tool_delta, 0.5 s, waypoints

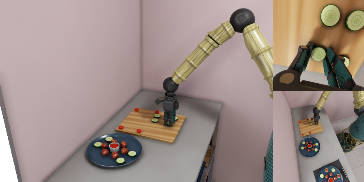R 183 825 1411, 1 100 0, 43 0 90, 38. Base. Camera 1659, 0 41 91, 100 1 0

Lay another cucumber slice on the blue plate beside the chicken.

R510474462500500492498
